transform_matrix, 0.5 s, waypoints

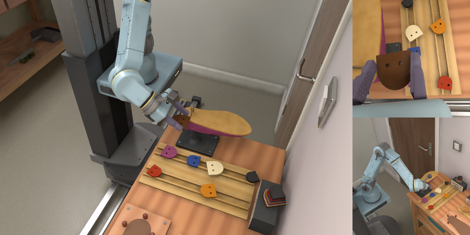R 408 -389 1005, 78 7 -62, 9 -100 0, 54. Base. Camera 630 -936 1635, -27 65 -71, 92 39 1
matrix: 0.621 0.087 0.779 0.408 0.054 -0.996 0.069 -0.389 0.782 -0.001 -0.623 1.005; gripper: 0.054
base: 0.000 0.000 0.000

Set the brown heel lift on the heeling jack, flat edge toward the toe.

matrix: 0.622 0.013 0.783 0.372 0.006 -1.000 0.012 -0.319 0.783 -0.003 -0.622 1.021; gripper: 0.044
